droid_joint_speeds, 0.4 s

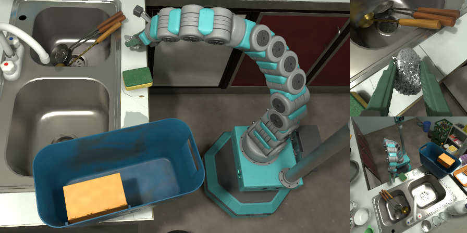R joints -32 0 22 13 -77 29 -141, 601 -246 872, 47 -40 -78, -65 -76 0, 33. Torso joints 199. Camera 597 538 1816, -12 -45 -88, -99 7 10

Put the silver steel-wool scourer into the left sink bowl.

[0.00, 0.00, 0.00, 0.00, 0.00, 0.00, -0.01, 0.60, 0.000]
